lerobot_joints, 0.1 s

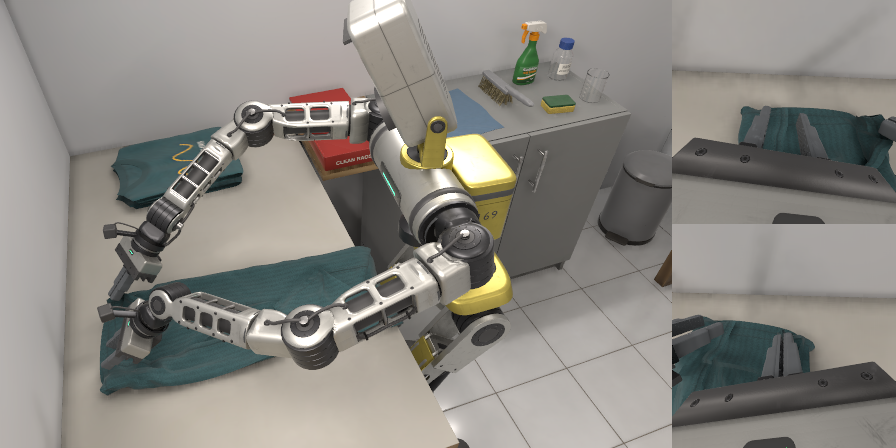R joints 93 15 -117 58 -99 27 35, 704 -69 854, 66 28 -69, 39 -92 0, 2. L joints 78 14 -88 54 -131 46 47, 712 76 838, 71 -11 -70, -15 -99 0, 37. Torso joints 334. Base. Camera 423 779 1748, -18 -71 -68, -97 25 -1
{"right_j1.pos": 92.7, "right_j2.pos": 15.3, "right_j3.pos": -116.6, "right_j4.pos": 58.0, "right_j5.pos": -99.3, "right_j6.pos": 27.3, "right_j7.pos": 34.8, "right_grip.pos": 2, "left_j1.pos": 77.6, "left_j2.pos": 13.5, "left_j3.pos": -87.8, "left_j4.pos": 54.3, "left_j5.pos": -131.5, "left_j6.pos": 46.1, "left_j7.pos": 47.4, "left_grip.pos": 34, "t1.pos": 334.0, "forward.pos": 0.0, "left.pos": 0.0, "turn_left.pos": 0.0}

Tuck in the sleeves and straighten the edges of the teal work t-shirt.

{"right_j1.pos": 92.7, "right_j2.pos": 15.4, "right_j3.pos": -116.6, "right_j4.pos": 58.0, "right_j5.pos": -99.3, "right_j6.pos": 27.2, "right_j7.pos": 34.8, "right_grip.pos": 5, "left_j1.pos": 75.4, "left_j2.pos": 11.0, "left_j3.pos": -88.2, "left_j4.pos": 49.6, "left_j5.pos": -132.9, "left_j6.pos": 43.0, "left_j7.pos": 47.6, "left_grip.pos": 34, "t1.pos": 334.0, "forward.pos": 0.1, "left.pos": 0.0, "turn_left.pos": 0.0}
